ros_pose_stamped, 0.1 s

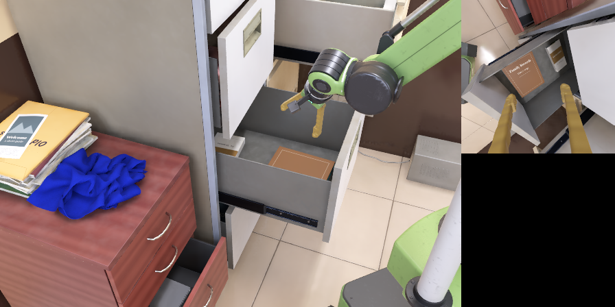R 507 221 376, 50 -6 -86, 78 47 41, 96. Camera -339 740 1112, 71 -26 -66, -37 -93 -3
pose: {position: {x: 0.5074, y: 0.2207, z: 0.3756}, orientation: {x: 0.504, y: 0.824, z: 0.107, w: 0.237}}
gripper: {position: 0.0960}

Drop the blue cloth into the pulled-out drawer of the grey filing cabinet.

pose: {position: {x: 0.4994, y: 0.2647, z: 0.3490}, orientation: {x: 0.544, y: 0.813, z: 0.125, w: 0.162}}
